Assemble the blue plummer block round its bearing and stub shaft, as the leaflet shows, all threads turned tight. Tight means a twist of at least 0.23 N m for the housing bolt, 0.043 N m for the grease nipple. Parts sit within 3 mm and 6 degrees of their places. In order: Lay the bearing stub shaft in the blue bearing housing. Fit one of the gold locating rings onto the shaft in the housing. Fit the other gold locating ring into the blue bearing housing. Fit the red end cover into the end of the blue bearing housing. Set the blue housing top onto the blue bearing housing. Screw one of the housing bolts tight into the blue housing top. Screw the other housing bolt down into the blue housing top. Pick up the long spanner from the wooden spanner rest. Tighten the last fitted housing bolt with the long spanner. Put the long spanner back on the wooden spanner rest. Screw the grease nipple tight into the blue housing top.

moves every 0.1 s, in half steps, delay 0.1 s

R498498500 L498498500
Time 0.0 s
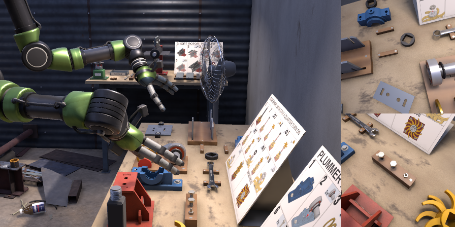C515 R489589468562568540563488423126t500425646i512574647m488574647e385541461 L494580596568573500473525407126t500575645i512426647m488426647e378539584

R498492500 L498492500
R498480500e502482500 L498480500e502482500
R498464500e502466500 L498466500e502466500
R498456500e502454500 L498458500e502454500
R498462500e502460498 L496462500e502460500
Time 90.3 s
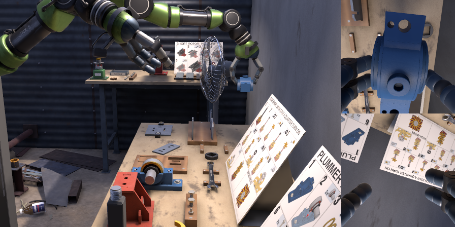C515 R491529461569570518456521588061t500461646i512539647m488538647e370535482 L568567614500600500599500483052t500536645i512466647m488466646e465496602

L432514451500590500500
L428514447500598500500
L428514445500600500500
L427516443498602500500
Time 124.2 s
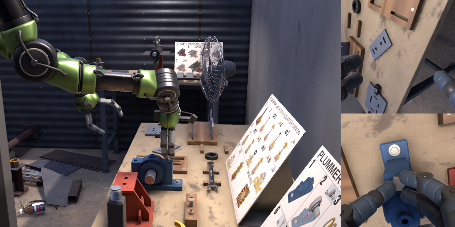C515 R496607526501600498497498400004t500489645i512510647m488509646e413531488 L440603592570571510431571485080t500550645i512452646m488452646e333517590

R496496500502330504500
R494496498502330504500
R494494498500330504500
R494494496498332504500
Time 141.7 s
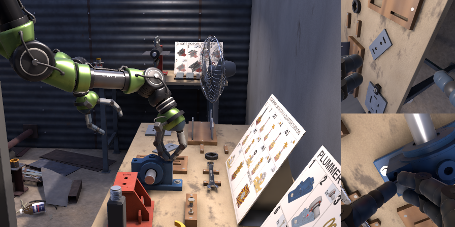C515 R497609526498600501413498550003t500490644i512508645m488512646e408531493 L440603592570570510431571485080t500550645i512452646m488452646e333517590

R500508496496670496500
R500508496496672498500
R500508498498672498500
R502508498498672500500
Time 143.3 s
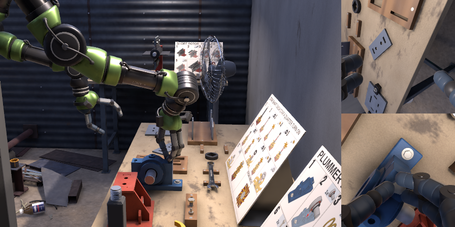C515 R496610527501600499557499418003t500488645i512506645m488510645e431522493 L440603593570570510431571485080t500550645i512452646m488452646e333517590

R504508498502672500500
R504508498502668498500
R504508496502658498500
R504508496502646496500
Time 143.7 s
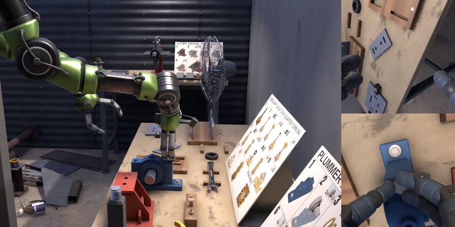C515 R496610527499600498472498404003t500489645i512506645m488511645e414530488 L440603593570570510431571485080t500550645i512452646m488452646e333517590

R504506498504614496500
R502502498504572496500
R502496498502536496500
R500490498
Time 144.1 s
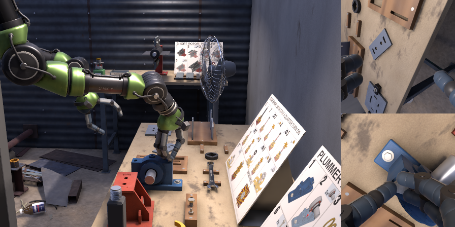C515 R497610527499600500424499435003t500490644i512507645m488513646e406533487 L440603593570570510431571485080t500550645i512452646m488452646e333517590

R500488498
Rm500496499
Rt500502499i500499500m500495499
Rt500496502i500504501m500497500
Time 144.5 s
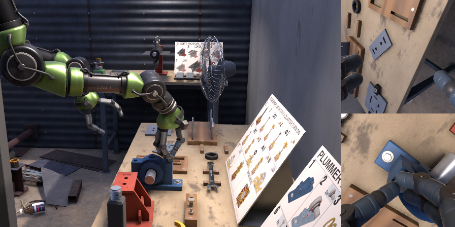C515 R497608526500600500422500438000t500493643i512506645m488513646e404533487 L440603592570571510431571485080t500550645i512452646m488452646e333517590

Rm500497500
Rm500497500
Rm500496500
R500498500500476500500m500495499
R498498500500438500500
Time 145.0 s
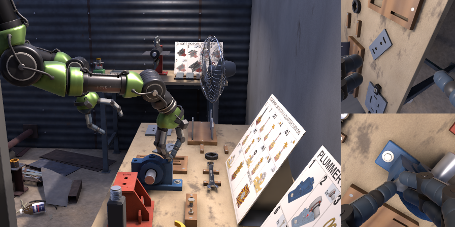C515 R497608526500600500422500438005t500490645i512510646m488512648e404533487 L440603592570570510431571485080t500550645i512452646m488452646e333517590

R498498500500402500500i500500501m500495498
R498498500500372500500
R500498500502350500500
R500498502504338500500
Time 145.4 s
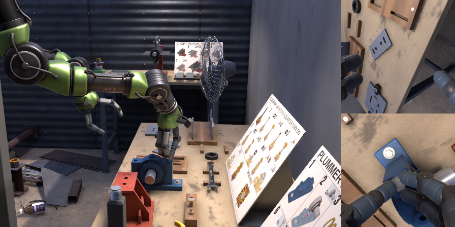C515 R496608526499600498452498412003t500490645i512510647m488509647e408532487 L440603593570570510431571485080t500550645i512452646m488452646e333517590

R498496502504332502500m500498499
R498496502504330502500m500499499
R496498500502330504500t500499500m500500499
R494498498500330504500m500502501
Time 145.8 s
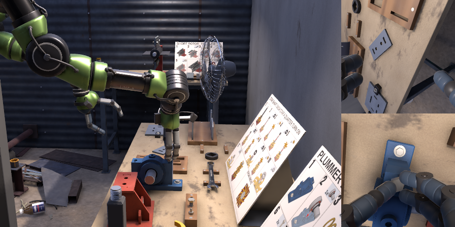C515 R497608526501600499536498407003t500489645i512510647m488507646e422527490 L440603592570570510431571485080t500550645i512452646m488452646e333517590

R492498497500330504500
R490498495498332504500m500502501
R492496495498332504500
R494496494498332504500
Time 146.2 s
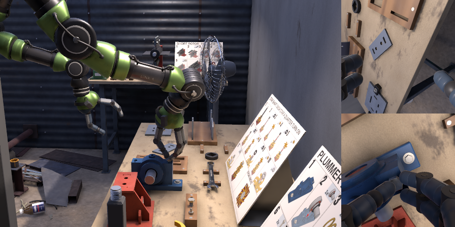C515 R497608526502600500595498470004t500488645i512510647m488509647e437517497 L440603593570571510431571485080t500550645i512452646m488452646e333517590

R496496496498330504500
R498496498498330502500
R498496498498330502500
R498498496496332500500
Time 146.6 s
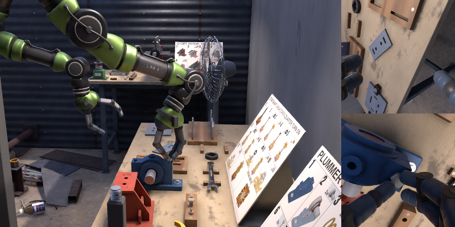C515 R496608525501600501583499556005t500488645i512510647m488510647e440512504 L440603593570571510431571485080t500550645i512452646m488452646e333517590

R500498496496332500500
R502498496498332498500
R502498498498330498500i500498499
R502498498498330498500
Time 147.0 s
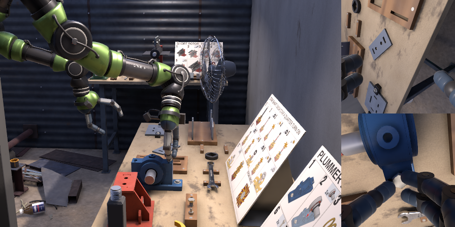C515 R497608526499600501509499600006t500488645i512512648m488510647e428521504 L440603593570571510431571485080t500550645i512452646m488452646e333517590

R500498498500330496500i500496498
R500496500500330496500
R500498500502332496500i500496498
R500496500502344496500i500496498
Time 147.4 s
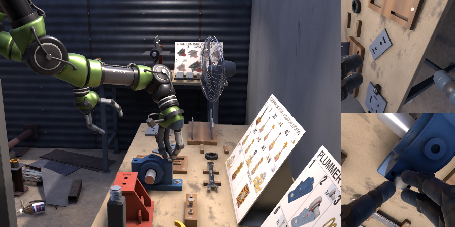C515 R497608526498600500427498569006t500488645i512512647m488510647e413529497 L440603593570571510431571485080t500550645i512452646m488452646e333517590

R500496498502356496500i500496498
R502500498502380494500
R504508498502420494500i500499500
R504514498i500501501
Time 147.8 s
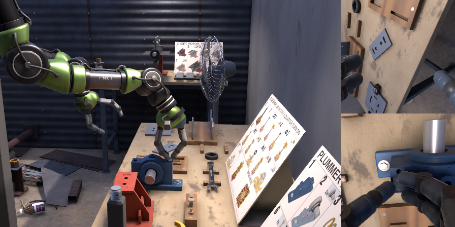C515 R497608526498600499400498497004t500488645i512508645m488511647e404533490 L440603593570571510431571485080t500550645i512452646m488452646e333517590

R502514500i500502501m500498499
R502514498504508498500
R502514496502544500500i500501501m500497499
R502512496502580500500t500501500m500497500
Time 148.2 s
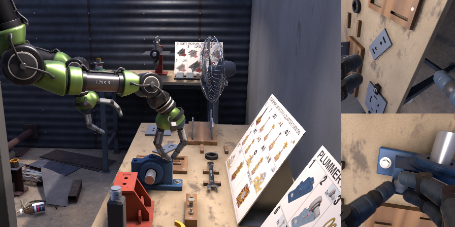C515 R497609526500600499402500479005t500488645i512509646m488512646e403533489 L440603593570570510431571485080t500550645i512452646m488452646e333517590

R502510496502614500500i500501501m500496500
R500508494502638498500
R502504496500656496500m500494499
R500504496498666496500t500503499m500493499
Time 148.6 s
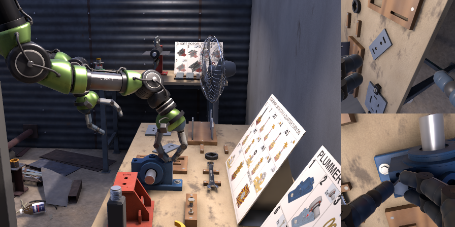C515 R497610526498600500404498527008t500487646i512510647m488513647e407532492 L440603593570570510431571485080t500550645i512452646m488452646e333517590

R500504496498670496500
R500504496498672498500t500505499m500492499
R495506492496674500500
R489506489496674502500t500508498i500494499m500501500
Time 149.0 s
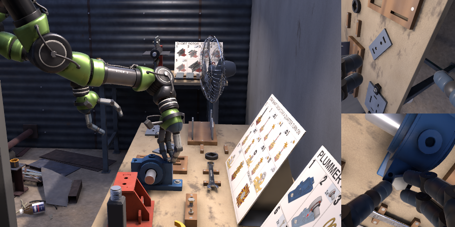C515 R498610526500600502458498591010t500484647i512515648m488508646e419526501 L440603593570570510431571485080t500550645i512452646m488452646e333517590

R479506490496674502500t500509496i500493498m500503500
R471506492498672504500t500509496i500493498m500504500
R464506499500674506500t500508497i500494499
R462504505502674506500t500506498
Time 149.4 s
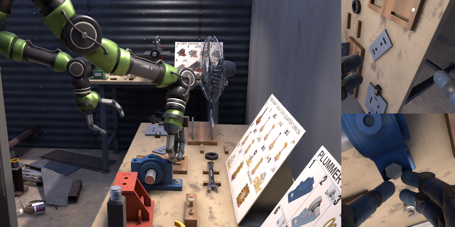C515 R501610525503600500545498589004t500489645i512511646m488508646e437514506 L441603592570571510431571485080t500550645i512452646m488452646e333517590

R461502515502674506500
R466500523504672506500t500499501
R479498520504672504500t500494503
R486500525506672504500t500492503
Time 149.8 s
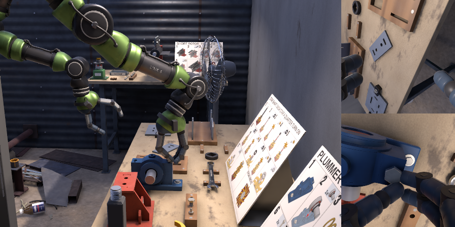C515 R498611523503600498598498520000t500498642i512510647m488510646e444509502 L440602591570570510431571485080t500550645i512452646m488452646e333517590

R492500527506672502500t500490504
R498500530506672500500t500489504
R504502530506672498500t500488505i500496498
R510502531506672498500t500486505
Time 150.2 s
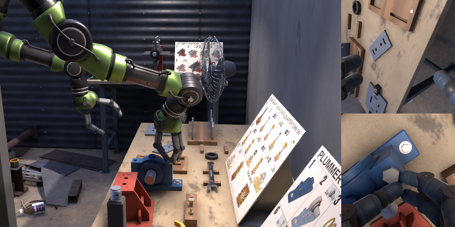C515 R495611522500600497577498436000t500497642i512513648m488510646e433520493 L439602591570570510431571485080t500550645i512452646m488452646e333517590

R516502529506674496500t500484506i500493497
R522502526506674496500t500482506i500492497
R530500520506668494500t500480508i500492498
R535502515506656494500t500479508
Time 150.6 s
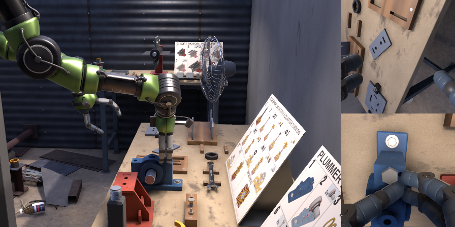C515 R492611524498600496499496400000t500497641i512511646m488513647e415530488 L438602592571570510431571485080t500550645i512452646m488452646e333517590

R539502513505644492500t500479507m500488498
R543502511507608489500t500480506i500502501m500482498
R545498509507570487500t500481505i500504501m500475497
R546476505m500467496
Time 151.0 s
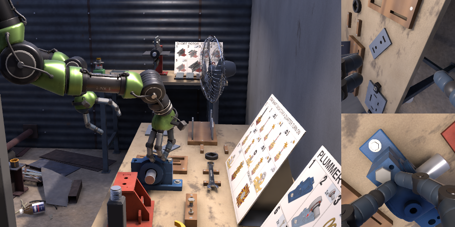C515 R491609526494600496434493425015t500489646i512505645m488536649e406532488 L438602593571570510432571485080t500550645i512452646m488452646e334518590

R538454499i500503501m500455492
R508452505t500503499m500454487
Rt500513497m500453484
Rt500514496m500495498
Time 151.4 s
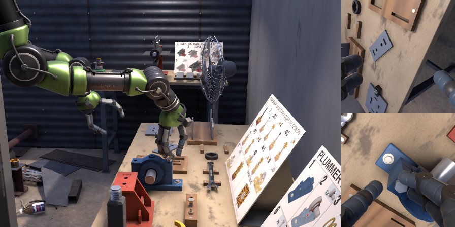C515 R499605525499600499424498435018t500474650i512509646m488508647e405533487 L441603592570571510431571485080t500550645i512452646m488452646e334518590

Rt500510497m500513505
R498496500
Rm500511504
hold
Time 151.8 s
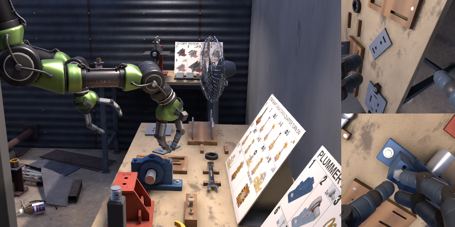C515 R496602527500600500422500437002t500488646i512510647m488505645e403533487 L439603593570570510431571485080t500550645i512452646m488452646e333517590

hold
hold
R500498500m500501500
hold
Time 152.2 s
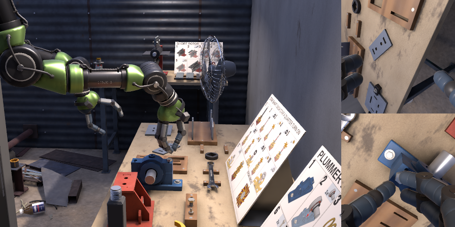C515 R498602526500600500422500437004t500488646i512510647m488509647e403533487 L440603592570571510431571485080t500550645i512452646m488452646e333517590

hold
hold
hold
R498516500500460500500
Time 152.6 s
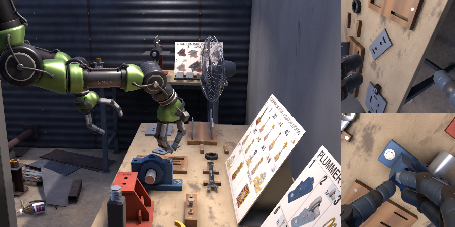C515 R497602526500600500422500437005t500488646i512510647m488510647e403533487 L440603592570570510431571485080t500550645i512452646m488452646e333517590

R496532502500420500500
R494538502500382500500
R496526502502358500500
R496512502502344500500
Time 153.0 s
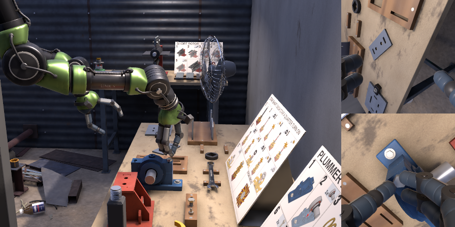C515 R497606526499600499445498417005t500488646i512510647m488510647e407532487 L440603592570570510431571485080t500550645i512452646m488452646e333517590

R498502502504334500500
R496498502504332502500
R496498500502330502500
R494496500502330504500
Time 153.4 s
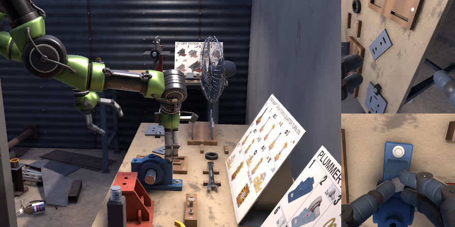C515 R497608526501600499525498403005t500488646i512510647m488510647e420527489 L440603592570571510431571485080t500550645i512452646m488452646e333517590

R494496498500330504500
R494494496498330504500
R494496494498332504500
R494496494498330502500
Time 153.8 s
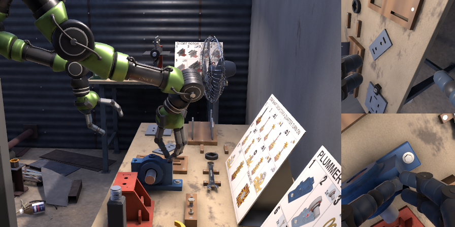C515 R497608526502600500591499459005t500488646i512510647m488510647e436518496 L440603592570571510431571485080t500550645i512452646m488452646e333517590

R496496494496330502500
R498496494496330500500
R500496494496330500500
R500496494496330500500
